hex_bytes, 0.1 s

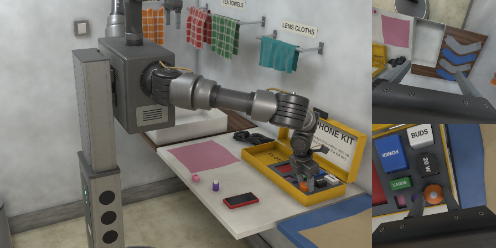R 456 806 1307, 22 97 11, 44 0 -90, 44. L -62 331 2009, 0 100 0, -43 0 90, 110. Base. Camera 1648, 0 39 92, 100 -1 0

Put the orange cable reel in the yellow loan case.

8037FF805800800800812800800800800800800000800800800
